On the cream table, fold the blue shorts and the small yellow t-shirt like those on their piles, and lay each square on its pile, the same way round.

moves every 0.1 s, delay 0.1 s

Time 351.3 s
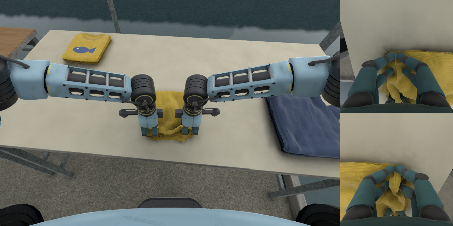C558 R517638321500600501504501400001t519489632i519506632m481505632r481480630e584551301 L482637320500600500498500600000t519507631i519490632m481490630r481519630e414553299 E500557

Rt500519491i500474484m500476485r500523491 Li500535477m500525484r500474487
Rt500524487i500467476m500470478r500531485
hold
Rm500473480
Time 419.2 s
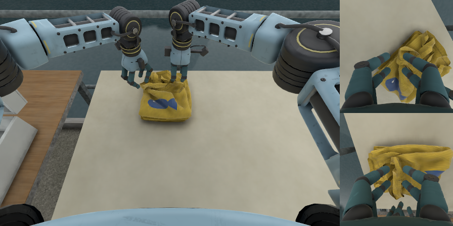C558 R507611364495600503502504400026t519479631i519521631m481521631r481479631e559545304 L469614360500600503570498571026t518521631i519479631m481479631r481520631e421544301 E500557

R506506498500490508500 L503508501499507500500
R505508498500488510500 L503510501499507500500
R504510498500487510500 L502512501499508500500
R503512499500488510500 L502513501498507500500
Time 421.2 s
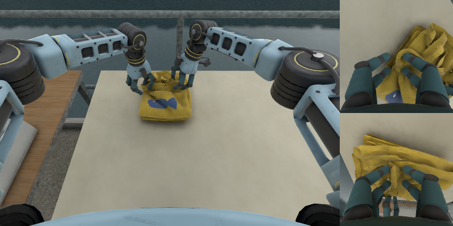C558 R508623364468594491528501404023t519481631i519520631m481519631r481481631e564557304 L471626362500600500581500559023t518519631i519481631m481481631r481519631e426552302 E500557

Rt500504500i500495500m500496500r500505500 Lt500495500i500505500m500505500r500495500
Rt500504500i500495500m500496500r500505500 Li500505500m500505500r500495500
Rt500504500i500495500m500496500r500505500 Lt500495500i500505500m500505500r500495500
Rt500504500i500495500m500496500r500505500 Lt500495500i500505500m500505500r500495500
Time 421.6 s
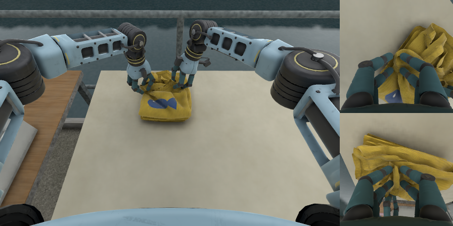C558 R508623364468594491528501404012t519486631i519514631m481515631r481486631e564557304 L471626362500600500581500559012t518514631i519487631m481486631r481514631e426552302 E500557

Rt500504500i500495500m500496500r500505500 Lt500495500i500505500m500505500r500495500
Rt500504500i500495500m500496500r500505500 Lt500495500i500505500m500505500r500495500
Rt500504500i500495500m500496500r500505500 Lt500495500i500506500m500506500r500494500
Rt500504500i500495500m500496500r500505500 Lt500495500i500506500m500506500r500494500
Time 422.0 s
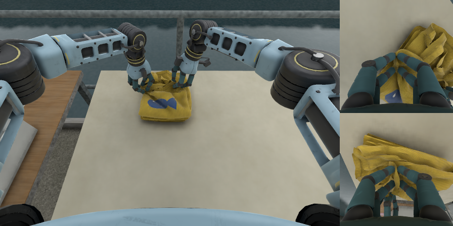C558 R508623364468594491528501404003t519490631i519509631m481511631r481492631e564557304 L471626362500600500581500559002t518509631i519491632m481491632r481511632e426552302 E500557

Rt500505500i500495500m500496500r500506500 Lt500494499i500507499m500506499r500493499
Rt500505500i500494500m500499500r500506500 Lt500493499i500508499m500508499r500492499
Rt500506499i500493499r500507499 Lt500498499i500504499r500494499
Rt500506497i500492496m500492497r500508496 Lt500489495i500516492m500516492r500485493
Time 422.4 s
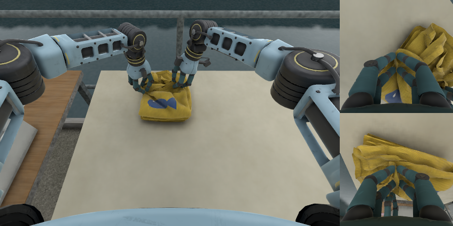C558 R508623364468594491528501404000t519492632i519508633m481511632r481494633e564557304 L471626362500600500581500559000t518508633i519492633m481492633r481509633e426552302 E500557

Rt500515493i500479489m500478490r500521489 Lt500480490i500529483m500528483r500472484
Rt500522487i500468479m500467481r500531479 Lt500474484i500537473m500537473r500463474
Rt500525485i500464475m500464477r500535475 Li500537474
hold
Lt500474485
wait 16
R501496499501502499500 L501495499500496500500
R501493500502504498500 L501491500501492499500
R502489502503506495500 L502485502501487498500
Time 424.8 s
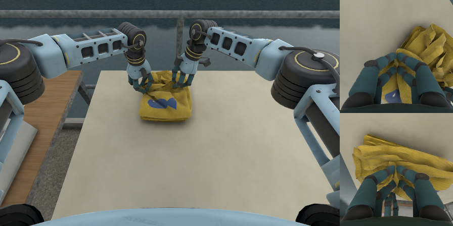C558 R508622364468595492527501404000t519492632i519507632m481511632r481495633e565557304 L471626362500600500579500561000t518508632i519492633m481493633r481508633e426552302 E500557

R503488503504508494500 L502482504501483497500
R504489504504509493500 L502483505501480497500
R504492504504509494500 L502487506502479498500
R504494505504509495500 L503491507502479498500
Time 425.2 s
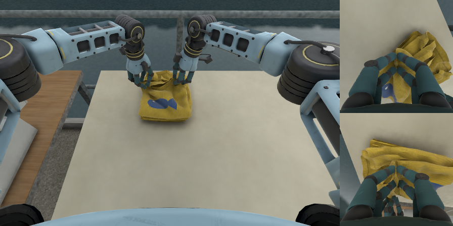C558 R509619366474597499519503402000t519492632i519507632m481511632r481495633e566553304 L472620364503600501566497575000t518508632i519492633m481493633r481508633e425550302 E500557

R503497506504509495500e498497499 L503494508502479498500e507496501
R503497507504509496500e495494501 L504496508503479498500
R503498506504509496500 L503496508503479498500
R503497506503509496500 L503496509503479498500
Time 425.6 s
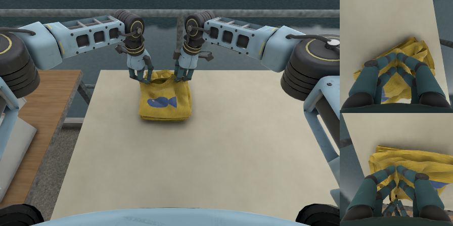C558 R510617368480598505509507401000t519492632i519507632m481511632r481495633e566550304 L473617367505600505545493589000t518508632i519493633m481493633r481508633e427547302 E500557

R503498507503509496500 L503497509503479498500
R503499507503509497500 L503498510503479498500
R502499508504509497500 L503499510503479498500m500536474
R503500509505510497500 L503500511504479497500
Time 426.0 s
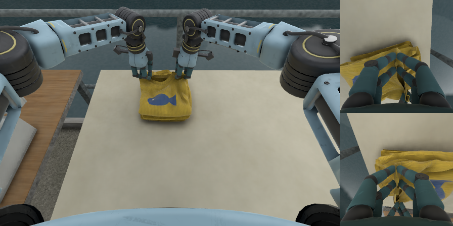C558 R511617371485598510499510401000t519492632i519507632m481511632r481495633e564548304 L474617371505599509522490597000t518507632i519493633m481493633r481508633e428546303 E500557

R503501510505510498500 L503502511504479497500
R503503510505511498500 L502503511504479497500
R502504510504511499500 L503504511504480497500
R502504509504509499500 L502504510504482497500
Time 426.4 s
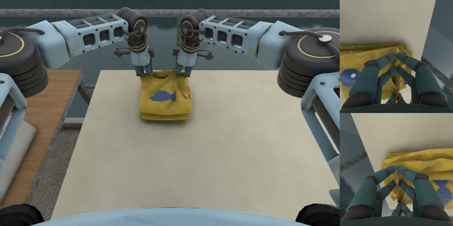C558 R512618375489598517487516402000t519492632i519507632m481510632r481495633e562548304 L475618375506599515497485599000t518507632i519493633m481493633r481508633e431547303 E500557

R502503507503507499500 L502503508503486498500
R502502504502504499500
R501500501 L500500501
L500499499501499500500
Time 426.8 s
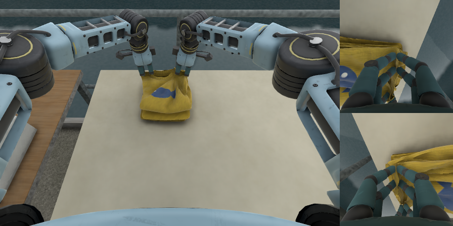C558 R512619378491597521480519404000t519492632i519507632m481510632r481495633e560549304 L476619378505598519482483597000t518507632i519493633m481493633r481508632e433548303 E500557

R500499498
L500499499
hold
Lr500465476
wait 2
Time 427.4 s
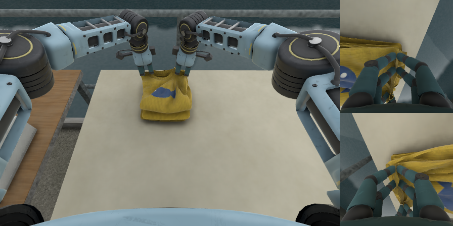C558 R512619378492597521480519404000t519493632i519507632m481510632r481495633e560549304 L475619378505598519481482597000t518507632i519492633m481493633r481508633e433548303 E500557

hold
hold
hold
hold
hold
hold
hold
hold
hold
hold
hold
hold
hold
hold
hold
hold
hold
hold
hold
hold
hold
hold
hold
hold
L500499498
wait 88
R501501499500501500500 L500501499500499500500
R501502499 L500503501501498500500
R501505500501502500500 L500506503501497499500
R501506500501502500500 L500508504502496499500
R502508501501503499500 L501509504502496499500
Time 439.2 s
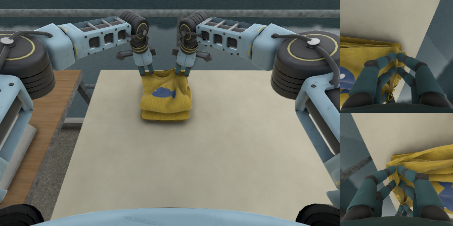C558 R512620378492597521479519404000t519493632i519507632m481510632r481495633e560549305 L475620379505598520480481596000t518507632i519492633m481493633r481508633e434549303 E500557

R502509501501503499500 L501509504502495499500
R502510501501503500500 L501509504502496499500
R501510501501503500500 L501510503502496499500
R501508501500503500500 L500509502502497500500
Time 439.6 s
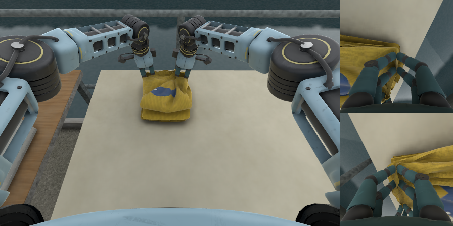C558 R513623379493597522476520405000t519493632i519507632m481510632r481495633e558551305 L476623381505597522474480595000t518507632i519492633m481493633r481508633e435551304 E500557

R501507500 L501507501502497500500
R501504499500502500500 L500504501
hold
hold
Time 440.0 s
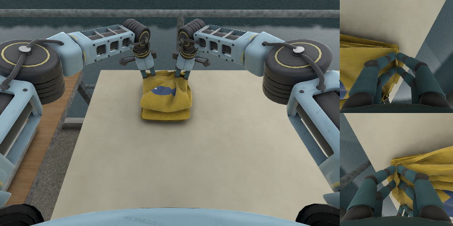C558 R513625380493597522473520406000t519493632i519507632m481510632r481495633e557553305 L476626382505597524471478593000t518507632i519492633m481493633r481508633e437553304 E500557

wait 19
Rt500522487i500468478m500467479r500532477 Lt500478487i500534477m500533477r500467478
Rt500509494i500483489m500481490r500516489 Lt500490493i500518488m500518488r500482488
R500500499501500500500t500493498i500504497m500501497r500494497 Lt500507498i500496497m500496497r500504497
Rt500487500i500513499m500511499r500485499 L500500499t500514499i500487498m500486498r500513498
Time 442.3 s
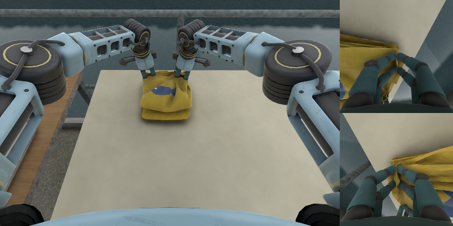C558 R513625380493597522472520406000t519492630i519507631m481510631r481493632e557553305 L476626382505597524471478593000t518508631i519492631m481493631r481508631e437553304 E500557

R501499499t500485501i500516500m500513500r500484499 Lt500515500i500484499m500484499r500515499
R501498499501500500500t500489501m500513501r500486500 L500499498501500500500t500511501i500484500m500484500
Rt500496500m500505500r500494500 L500498497t500503500i500487500m500488500r500506500
R500498497501500500500i500506500m500501500 Li500490500m500491500r500501500
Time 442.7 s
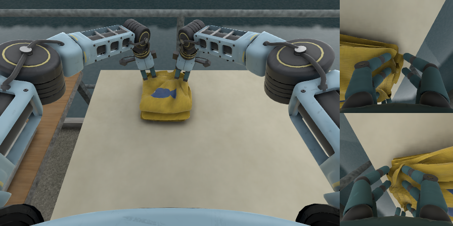C558 R513625380493597523472521406026t519478631i519520631m481521631r481479631e557553304 L476626382505597525471478593026t518522631i519480630m481479630r481521630e437553304 E500557

R500499497501500500500t500501500r500501500 L500498497501500500500t500499500i500492501
R500499498t500501500 Lm500497501r500499501
R500499498501500501500i500502501 Li500497502m500499501
Ri500501501 L500499499501500500500i500498502m500500501
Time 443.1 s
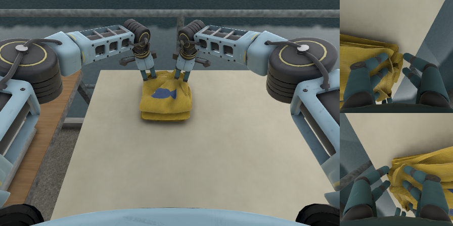C558 R513625380494597524472522406028t519478631i519523630m481521631r481479631e558552304 L476625382505597526471477593031t518521631i519475630m481474630r481521631e435552304 E500557

R500499498502500500500 Li500499502m500501501
Ri500500501 Li500500502m500502501
R501499499 L500499498501500500500i500501501m500503501
R501499499501500500500i500500501 Li500501501m500503501
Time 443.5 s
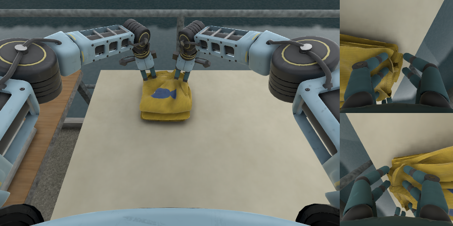C558 R513625380493596526472523407027t519479631i519522631m481521631r481479631e559552305 L476625382505596526471476593030t518521631i519475632m481475631r481521631e435552304 E500557

Li500502500m500503500
R500499498501500500500 L500499499501500500500m500503500
R500499498501500500500 Li500502500
Ri500499500 Li500502500m500503500
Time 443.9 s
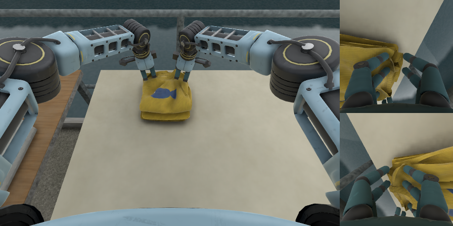C558 R513625380493596527472524407027t519479631i519522632m481521631r481479631e560551305 L476625382505596527471476593028t518521631i519477632m481478632r481521631e435552304 E500557

R501499499 Lm500501499
Li500502499
hold
Ri500499499
hold
R500499498
hold
R500498499 L500498499
R501492503502499500500i500501500 L500493502502501500500
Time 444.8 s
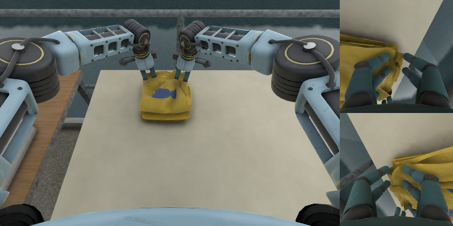C558 R513625380493596527472524407025t519479631i519520631m481521631r481479631e560551304 L476625382505596527471475592025t518521631i519480631m481479631r481521631e434552304 E500557

R502484507504498500500 L499485505504502500500i500499500
R504474506504496500500 L496475503504505500500
R506468501502493499500 L492467498502507500500
R511464490499491499500 L486463488499508500500
